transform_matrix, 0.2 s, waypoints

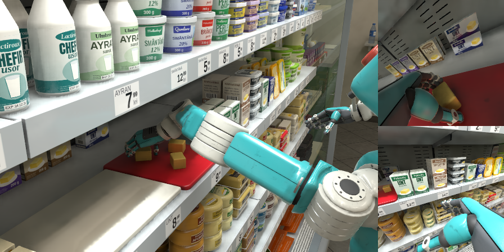R 407 -79 70, 0 82 -57, 100 0 -1, 63, tips 10 -8 81, 14 69 82, 3 70 83, -8 70 80, -19 69 68. L 493 357 31, 45 8 -89, -20 -96 -19, 55, tips 10 2 82, 14 -63 83, 3 -63 83, -8 -63 80, -19 -64 70. Camera -401 533 421, 89 -30 -34, -32 -95 0
right matrix: 0.012 1.000 -0.004 0.407 0.570 -0.004 0.822 -0.079 0.821 -0.012 -0.570 0.070; gripper: 0.063; thumb: 0.010 -0.008 0.081; index: 0.014 0.069 0.082; middle: 0.003 0.070 0.083; ring: -0.008 0.070 0.080; little: -0.019 0.069 0.068
left matrix: 0.872 -0.195 0.448 0.493 -0.257 -0.963 0.081 0.357 0.416 -0.185 -0.890 0.031; gripper: 0.055; thumb: 0.010 0.002 0.082; index: 0.014 -0.063 0.083; middle: 0.003 -0.063 0.083; ring: -0.008 -0.063 0.080; little: -0.019 -0.064 0.070

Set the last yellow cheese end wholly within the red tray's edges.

right matrix: 0.011 1.000 -0.003 0.407 0.570 -0.004 0.822 -0.079 0.822 -0.011 -0.570 0.070
left matrix: 0.872 -0.194 0.448 0.493 -0.256 -0.963 0.081 0.357 0.416 -0.186 -0.890 0.046; index: 0.014 -0.064 0.083
